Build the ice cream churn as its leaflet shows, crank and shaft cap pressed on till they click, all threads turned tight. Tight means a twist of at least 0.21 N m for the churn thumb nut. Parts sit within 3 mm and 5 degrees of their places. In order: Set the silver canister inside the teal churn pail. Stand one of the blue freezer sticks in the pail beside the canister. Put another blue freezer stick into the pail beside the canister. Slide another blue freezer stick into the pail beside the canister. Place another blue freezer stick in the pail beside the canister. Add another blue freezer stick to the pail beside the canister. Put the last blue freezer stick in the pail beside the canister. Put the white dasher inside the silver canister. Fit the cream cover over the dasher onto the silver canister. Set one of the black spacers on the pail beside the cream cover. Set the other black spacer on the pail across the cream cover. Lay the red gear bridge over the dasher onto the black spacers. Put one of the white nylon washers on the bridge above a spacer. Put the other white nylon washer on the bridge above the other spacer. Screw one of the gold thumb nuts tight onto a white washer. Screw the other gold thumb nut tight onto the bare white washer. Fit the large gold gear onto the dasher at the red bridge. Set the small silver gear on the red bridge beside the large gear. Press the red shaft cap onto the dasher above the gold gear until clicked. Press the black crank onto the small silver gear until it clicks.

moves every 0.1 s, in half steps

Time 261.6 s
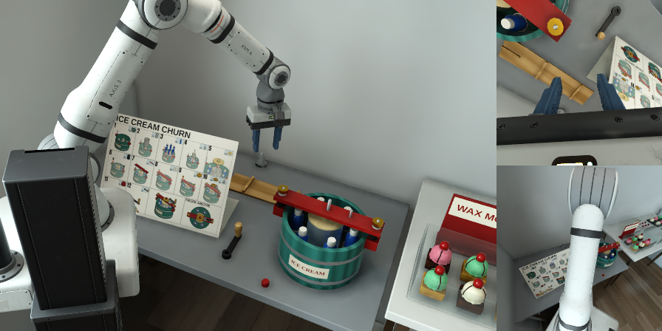C537 R522702545500600500406500466048e460589504

R420498573500468500500
R419502572500468500500
R421502571501468502500
R419502572501468502500
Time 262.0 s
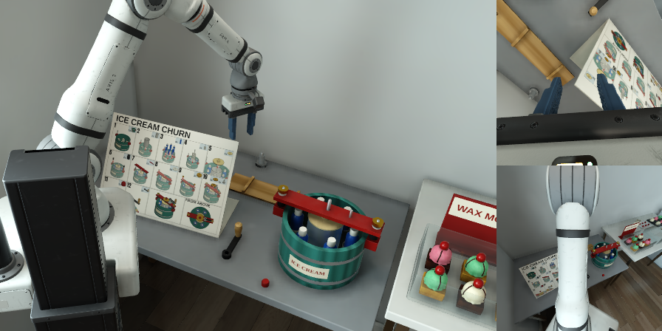C537 R504703560500600500417500445048e451587510

R420502573501468502500
R420502573500468500500
R420502573500468500500
R419502572501468502500
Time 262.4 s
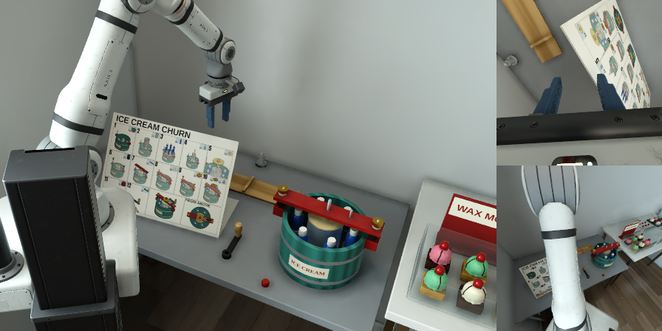C537 R487703576501600500433500426048e444587517

R421502571501468502500
R422502572501468502500
R420502573500468500500
R419502572500468500500
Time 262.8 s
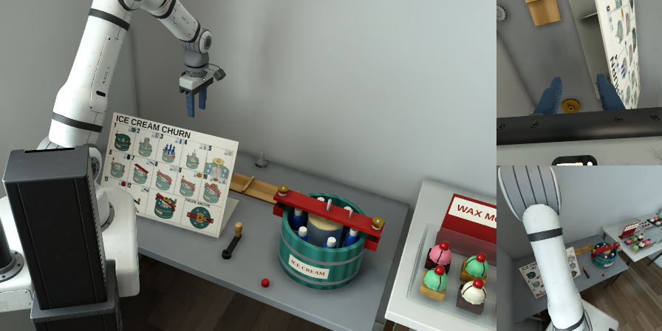C537 R469704592501600500452500412048e437589524

R420502573501468502500
R420502573501468502500
R421502571501468502500
R419500572501468502500
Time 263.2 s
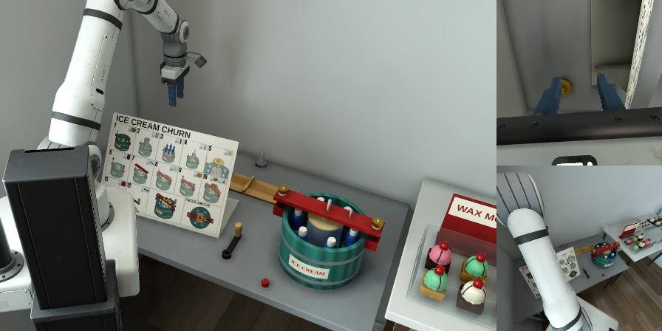C537 R452704607500600500475500403048e431592533

R420502573500468500500
R420502573500468500500
R422504572503468501500
R423512570503466501500
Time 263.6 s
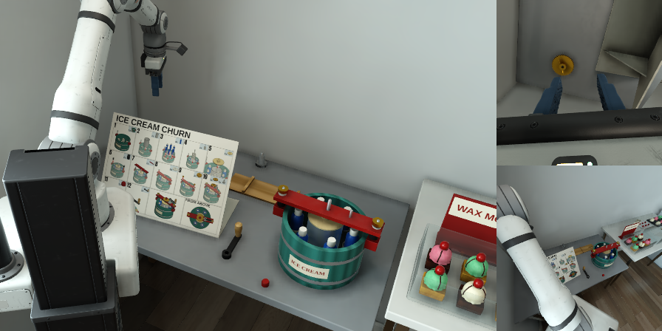C537 R435705623500600500499500400048e423598542

R425522566500466500500
R434538561500466500500
R443552553501470502500
R456572540501482502500
